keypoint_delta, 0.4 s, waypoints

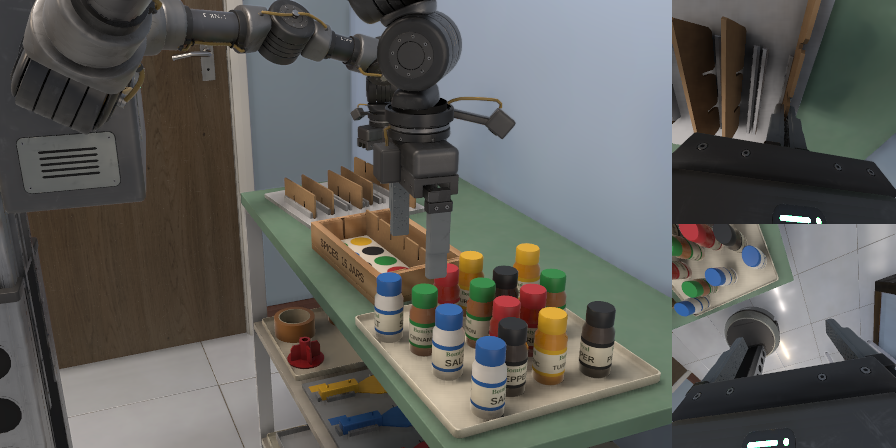R 81 323 761, 0 100 0, 23 0 -97, 110. L 98 543 1696, 0 100 0, 88 0 48, 3. Base. Camera 1375, -1 36 93, 100 2 0

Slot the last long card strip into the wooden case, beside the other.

R500500500 L500491500496501498504501502 B500500500
